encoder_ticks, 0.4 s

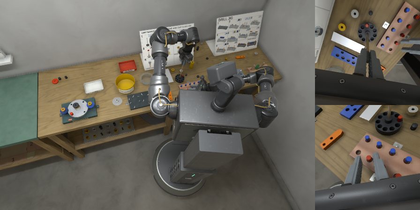R joints 76 26 -116 116 -9 -33 -97, 458 22 60, 32 69 -65, 91 -42 0, 24. L joints 109 8 -116 82 -70 21 -71, 579 104 196, 0 0 -100, -82 -58 0, 7. Torso joints 747. Base. Camera -361 281 1244, 48 -1 -88, 7 -100 4
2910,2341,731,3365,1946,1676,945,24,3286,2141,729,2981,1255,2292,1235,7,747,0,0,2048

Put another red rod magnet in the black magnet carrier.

2891,2314,734,3322,1953,1687,937,21,3287,2141,729,2981,1254,2293,1235,0,747,0,0,2048
